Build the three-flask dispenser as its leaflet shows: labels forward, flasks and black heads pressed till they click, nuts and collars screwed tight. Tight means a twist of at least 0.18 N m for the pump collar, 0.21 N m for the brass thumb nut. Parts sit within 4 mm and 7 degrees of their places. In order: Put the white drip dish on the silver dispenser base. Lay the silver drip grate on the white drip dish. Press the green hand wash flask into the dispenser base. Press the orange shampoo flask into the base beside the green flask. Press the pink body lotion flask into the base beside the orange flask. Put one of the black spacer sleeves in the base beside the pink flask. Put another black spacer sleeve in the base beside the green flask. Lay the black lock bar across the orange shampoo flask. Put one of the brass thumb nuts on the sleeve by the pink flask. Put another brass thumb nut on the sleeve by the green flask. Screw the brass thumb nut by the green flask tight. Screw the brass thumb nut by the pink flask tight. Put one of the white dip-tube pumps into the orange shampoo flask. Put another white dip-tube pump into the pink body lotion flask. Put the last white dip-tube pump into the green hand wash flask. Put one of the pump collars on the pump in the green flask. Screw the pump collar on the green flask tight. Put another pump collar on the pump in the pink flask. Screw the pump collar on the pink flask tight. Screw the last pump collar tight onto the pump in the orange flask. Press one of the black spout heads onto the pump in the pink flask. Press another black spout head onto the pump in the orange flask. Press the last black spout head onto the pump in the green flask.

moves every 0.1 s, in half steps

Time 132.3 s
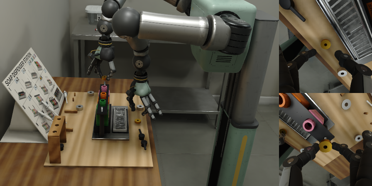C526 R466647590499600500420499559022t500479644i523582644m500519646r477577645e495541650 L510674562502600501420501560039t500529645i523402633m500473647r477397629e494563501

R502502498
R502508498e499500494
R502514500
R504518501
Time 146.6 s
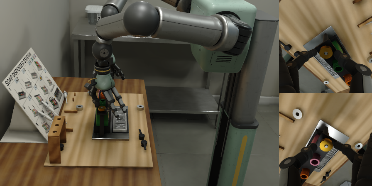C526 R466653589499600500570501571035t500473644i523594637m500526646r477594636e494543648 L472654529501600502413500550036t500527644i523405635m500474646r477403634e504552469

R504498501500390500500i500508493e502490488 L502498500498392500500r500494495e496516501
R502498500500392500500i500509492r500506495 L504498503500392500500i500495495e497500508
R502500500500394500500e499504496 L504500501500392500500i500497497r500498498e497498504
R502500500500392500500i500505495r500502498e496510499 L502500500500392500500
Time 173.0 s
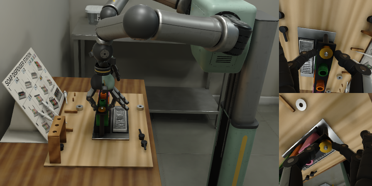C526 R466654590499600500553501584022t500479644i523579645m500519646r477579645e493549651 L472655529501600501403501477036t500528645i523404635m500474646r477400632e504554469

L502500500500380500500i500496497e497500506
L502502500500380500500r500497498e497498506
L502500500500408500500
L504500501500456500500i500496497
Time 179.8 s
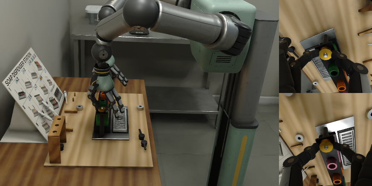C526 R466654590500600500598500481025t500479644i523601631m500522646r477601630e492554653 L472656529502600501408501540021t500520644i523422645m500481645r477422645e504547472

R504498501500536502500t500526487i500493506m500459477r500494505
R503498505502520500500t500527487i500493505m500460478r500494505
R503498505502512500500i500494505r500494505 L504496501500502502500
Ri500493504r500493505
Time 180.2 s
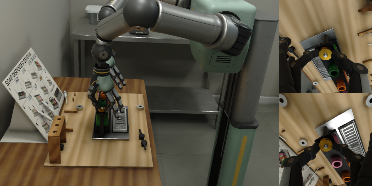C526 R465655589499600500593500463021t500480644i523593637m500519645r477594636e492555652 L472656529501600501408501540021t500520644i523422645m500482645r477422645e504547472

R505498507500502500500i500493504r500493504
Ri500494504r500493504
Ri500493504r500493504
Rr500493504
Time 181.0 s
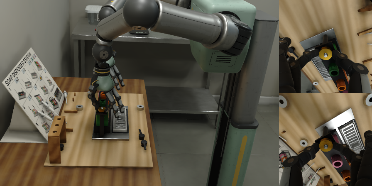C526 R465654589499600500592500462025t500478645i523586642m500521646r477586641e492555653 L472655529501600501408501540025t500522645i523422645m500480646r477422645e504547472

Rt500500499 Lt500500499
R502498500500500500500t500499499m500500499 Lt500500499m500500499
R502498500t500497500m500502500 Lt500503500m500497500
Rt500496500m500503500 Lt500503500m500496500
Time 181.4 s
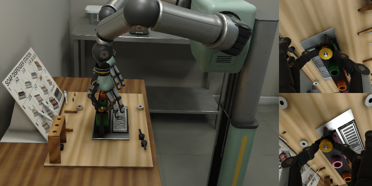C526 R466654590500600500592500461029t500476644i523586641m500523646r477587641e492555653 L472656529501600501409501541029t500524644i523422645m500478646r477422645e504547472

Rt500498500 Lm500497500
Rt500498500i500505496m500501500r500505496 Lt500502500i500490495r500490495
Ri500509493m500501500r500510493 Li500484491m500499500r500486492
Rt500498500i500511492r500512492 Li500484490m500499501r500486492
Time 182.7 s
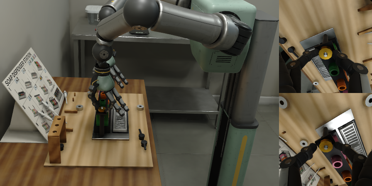C526 R466654590500600500592500462037t500472645i523603629m500526647r477602629e492555653 L472656529501600501409500541025t500522645i523399631m500480647r477402633e504547472

Lt500476489i500503503m500535482r500501501
Lt500472486i500506505m500540476r500504503
Li500506504m500539477r500505504
Lt500472486i500506504m500540476r500505504
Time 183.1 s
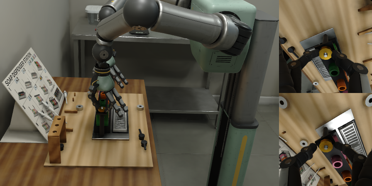C526 R466654590500600500592500462037t500472645i523603629m500526647r477602629e492555653 L472656529501600501409501540021t500520644i523407637m500482646r477406637e504547472

Li500505503r500505504
Li500507504
L502496500500516500500
L502496500500542500500i500507504
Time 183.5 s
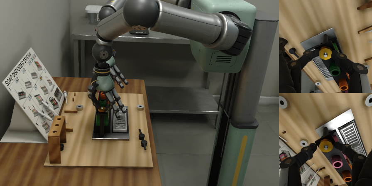C526 R466654590500600500592500462037t500472645i523603629m500526647r477602629e492555653 L472656529502600501412501548022t500520644i523414641m500481646r477412641e504547472

L502496500502550500500i500507503e501486508
L504496501502538500500
L504496501500522500500i500505502
L502496500500512500500
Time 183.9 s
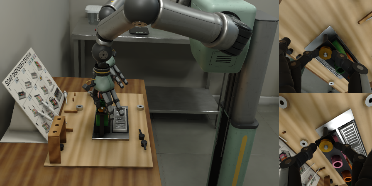C526 R466654590500600500592500462037t500472645i523603629m500526647r477602629e492555653 L472656529502600502426500568022t500521644i523421644m500481646r477412641e504545473

L502496500500508500500
hold
L504496501500502502500
hold
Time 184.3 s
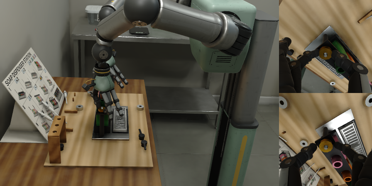C526 R466654590500600500592500462037t500472645i523603629m500526647r477602629e492555653 L472656529502600502427500569021t500521644i523422645m500482646r477412641e504545473

hold
Lt500485495m500522491r500499500
Lt500501500m500501500
Lm500499500
L502498500r500500501
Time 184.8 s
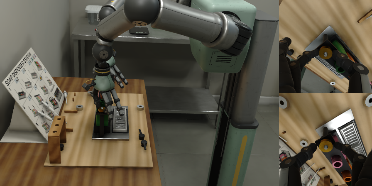C526 R466654590500600500592500462037t500472645i523603629m500526647r477602629e492555653 L472655529501600502428500569026t500523645i523422645m500479647r477412641e504544473

Lt500500499r500502501
Lt500501500m500500499r500501500
Lt500504500i500498499m500496500r500499499
Lt500506500i500488494m500495500r500494496
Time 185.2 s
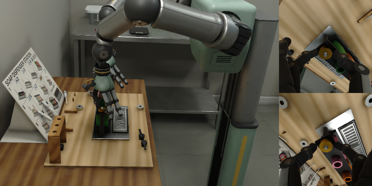C526 R466654590500600500592500462037t500472645i523603629m500526647r477602629e492555653 L472656529501600502428500569030t500525645i523421644m500477646r477417643e504545473

Lt500504500i500483491r500488492
Li500484490r500482487
Li500488491r500486489
Li500492493r500492494
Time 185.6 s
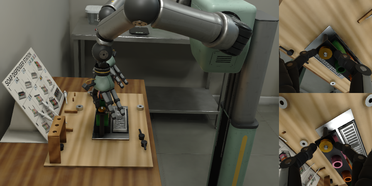C526 R466654590500600500592500462037t500472645i523603629m500526647r477602629e492555653 L472656529501600502428500569036t500528645i523402633m500474646r477403634e504545473

Li500494495r500496497
Lr500496496
Lr500497497
Lt500501500m500499500r500496496
L504496501r500496496
L504496501500476500500
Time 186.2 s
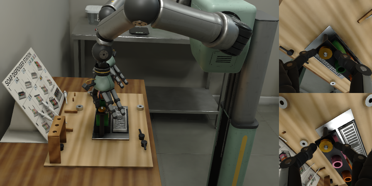C526 R466654590500600500592500462037t500472645i523603629m500526647r477602629e492555653 L472655529501600502428500569038t500528645i523398629m500473646r477401632e504544473

L502496500500436500500
L502498500500406500500
L502498498500396500500e497522493
L502498498500396500500r500496496
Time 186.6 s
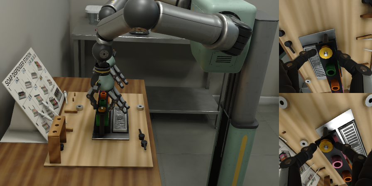C526 R466654590500600500592500462037t500472645i523603629m500526647r477602629e492555653 L472655529501600502401501516038t500529645i523398629m500473647r477402633e504548471

L502498500500396500500
L502500500500394500500
L504502501500394500500e496522497
L504502501500420500500r500496496
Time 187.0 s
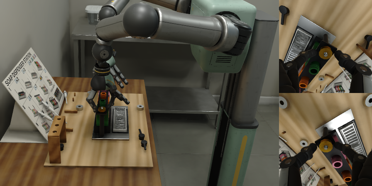C526 R466654590500600500592500462037t500472645i523603629m500526647r477602629e492555653 L472655529501600502419502441038t500529645i523398629m500473647r477402633e504553469

L502500500500462500500
L502498502500490500500
hold
Lr500496496
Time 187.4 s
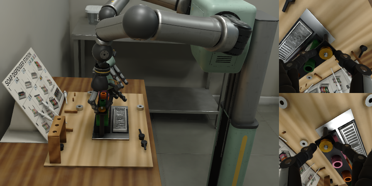C526 R466654590500600500592500462037t500472645i523603629m500526647r477602629e492555653 L472655529501600502431502428038t500529645i523398629m500473647r477402633e504554469

hold
Lt500499500m500502500r500495496
Lt500495500m500505500
hold
Lt500495500m500505500
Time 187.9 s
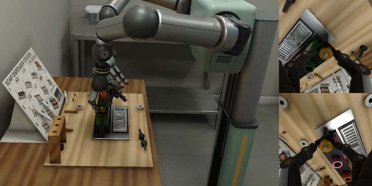C526 R466654590500600500592500462037t500472645i523603629m500526647r477602629e492555653 L472655529501600502431502428031t500526645i523398629m500477646r477399631e504554469

Lt500495500m500505500
Lm500505500
Lt500494498i500501501m500509497r500500499
Lt500485494i500506505m500523490r500503502
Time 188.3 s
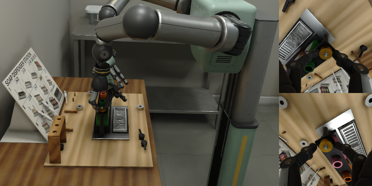C526 R466654590500600500592500462037t500472645i523603629m500526647r477602629e492555653 L472655529501600502431502428024t500523645i523398630m500481646r477400631e504554469

Lt500476489m500534481r500505504
Lt500476489i500506505m500535481r500506504
Lt500474487i500506505m500537478r500504503
Li500507505r500503502
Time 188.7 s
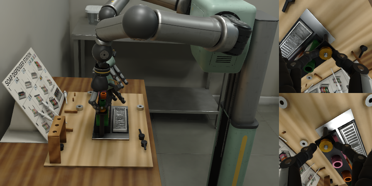C526 R466654590500600500592500462037t500472645i523603629m500526647r477602629e492555653 L472656529501600502431502428022t500521644i523406636m500482645r477410640e504554469

Lt500474488i500507505m500538478
Li500506504
L504496501500504500500i500506503r500498499
L504496501500528500500
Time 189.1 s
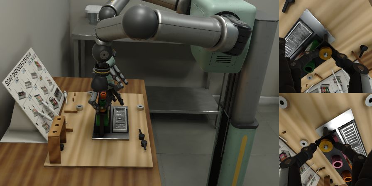C526 R466654590500600500592500462037t500472645i523603629m500526647r477602629e492555653 L472656529501600502429502430022t500521644i523414641m500482645r477413641e504554469

L504496501500552500500i500504502
L504496501500548500500i500505503
L504496501500530500500
L504498501500516502500
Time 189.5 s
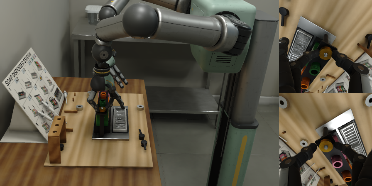C526 R466654590500600500592500462037t500472645i523603629m500526647r477602629e492555653 L472656529502600502412502452022t500521644i523419644m500482646r477411640e504553469

L504498501500512502500
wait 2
Lt500480492m500530485
Lt500493498m500511497
Lt500501500m500500501
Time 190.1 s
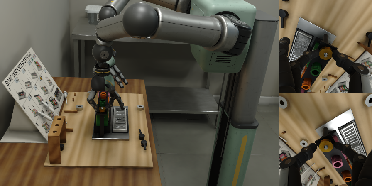C526 R466654590500600500592500462037t500472645i523603629m500526647r477602629e492555653 L472656529501600502411502455024t500522644i523420645m500481646r477411640e504553469

Lm500499500
L502498500
Lt500500499m500500499
Lt500502499m500498499
Lt500503499m500497499
hold
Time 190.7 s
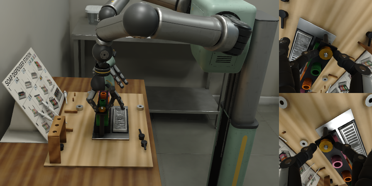C526 R466654590500600500592500462037t500472645i523603629m500526647r477602629e492555653 L472656529501600502410502456030t500525644i523420645m500478645r477411640e504553469

Lt500501500i500496498m500498500r500498498
Lt500501501i500488493m500498501r500493495
Li500487492m500498501r500490492
Li500488492r500491493
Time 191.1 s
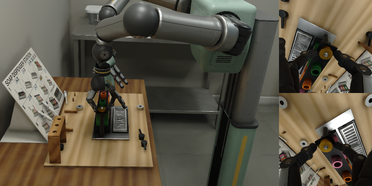C526 R466654590500600500592500462037t500472645i523603629m500526647r477602629e492555653 L472655529501600502410502456034t500527644i523410639m500475646r477404635e504553469

Li500490492
Li500491493r500493494
Li500493494r500496496
Lr500496497
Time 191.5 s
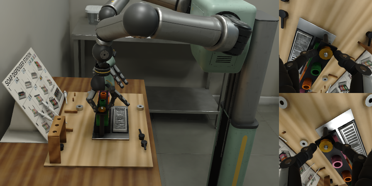C526 R466654590500600500592500462037t500472645i523603629m500526647r477602629e492555653 L472655529501600502410502456035t500527644i523398630m500475646r477399631e504553469

hold
L502500500i500498498
hold
hold
hold
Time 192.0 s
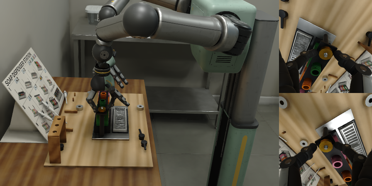C526 R466654590500600500592500462037t500472645i523603629m500526647r477602629e492555653 L472656529501600502410502456035t500527644i523400631m500475646r477398629e504553469

R504496503500464500500t500499500m500501500e501488496
R504496503500426500500
R504496501500412502500
R504498501500412500500
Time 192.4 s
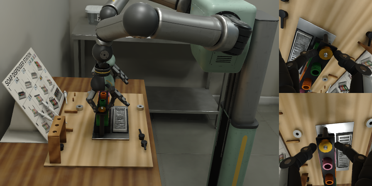C526 R466654590499600500599501512038t500471645i523603629m500527647r477602629e493552652 L472656529501600502410502456035t500527644i523400631m500475646r477398629e504553469

R502500500500412500500e500482486
R502502500500418500500
R502502500500448500500
hold
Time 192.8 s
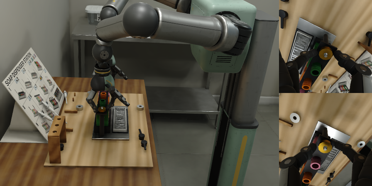C526 R466655590500600500582500557038t500471645i523603629m500527647r477602629e493549650 L472656529501600502410502456035t500527644i523400631m500475646r477398629e504553469

hold
hold
Rt500504500m500496500
Rt500506500m500494500
Rm500498500
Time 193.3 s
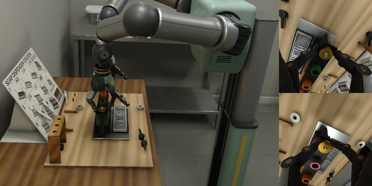C526 R466654590500600500583500556034t500475645i523603629m500526648r477602629e493549650 L472656529501600502410502456035t500527644i523400631m500475646r477398629e504553469

Rt500506500m500499499
Rt500506498m500489497
Rt500517493i500497503m500472489r500495504
Rt500526488i500494505m500458479r500494505
Rt500529486i500492506m500454475r500494505
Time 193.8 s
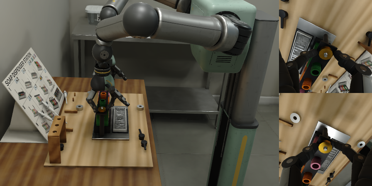C526 R466655590500600500583500556033t500476645i523598633m500526647r477598633e493549650 L472656529501600502410502456035t500527644i523400631m500475646r477398629e504553469

Ri500494505r500494505
Ri500494505r500494505
Ri500493505r500493505
Ri500495504r500493504
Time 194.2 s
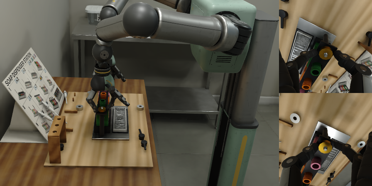C526 R466655590500600500583500555033t500476645i523590639m500526647r477590639e493549650 L472656529501600502410502456035t500527644i523400631m500475646r477398629e504553469

R504498499500506500500
R504498499500520502500i500497502r500495503
R502498498498530502500i500498501r500493504
R503498496498536500500
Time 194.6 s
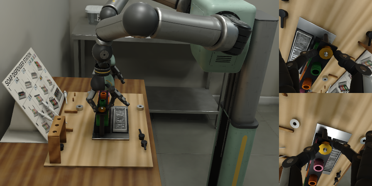C526 R466655591500600500592500540027t500479643i523587641m500524647r477583643e493550651 L472656530501600502410502456035t500527644i523400631m500475646r477398629e504553469

R503498492498534500500t500525488i500499501r500496502
R505498491498526502500i500497502r500498501
R505498495500518502500t500524489i500498501
R503498496500512502500i500501499r500498500
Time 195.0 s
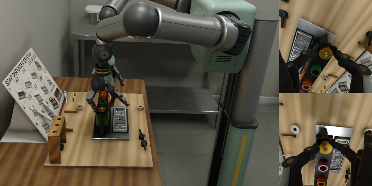C526 R466655590500600501597499523025t500480643i523585642m500523647r477580644e492551652 L472656529501600502410502456035t500527644i523400631m500475646r477398629e504553469

Ri500501499
Ri500498501r500498501
hold
Ri500496502
Rr500499500
Ri500498501
Ri500498501
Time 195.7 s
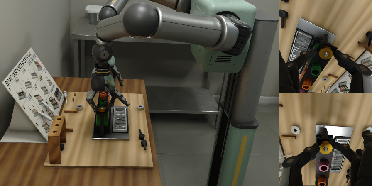C526 R466655590500600500598500522025t500480643i523581644m500523647r477577645e492552651 L472656529501600502410502456035t500527644i523400631m500475646r477398629e504553469

Ri500498501
hold
hold
Ri500499500
hold
Ri500498500
Ri500498501
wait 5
Rt500516494m500470487
Rt500504499m500492498
Rt500499500m500501500
hold
